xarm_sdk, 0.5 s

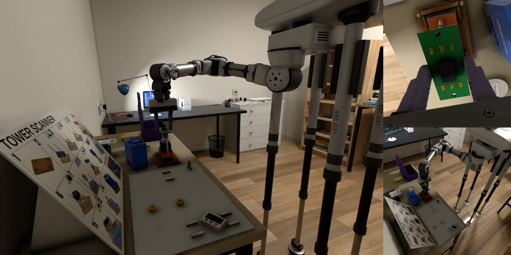R 689 -173 963, 0 -1 -100, 100 -4 0, 43. Base. Camera 862 607 1160, -34 -91 -24, -93 36 -3
arm.set_servo_cartesian([689.2, -172.9, 962.6, -179.8, 0.7, 87.5])
arm.set_gripper_position(332)
base.move(0.0, 0.0, 0.0)

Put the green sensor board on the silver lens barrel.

arm.set_servo_cartesian([689.2, -173.0, 934.1, -179.8, 0.7, 87.5])
arm.set_gripper_position(290)
base.move(0.0, 0.1, 0.0)
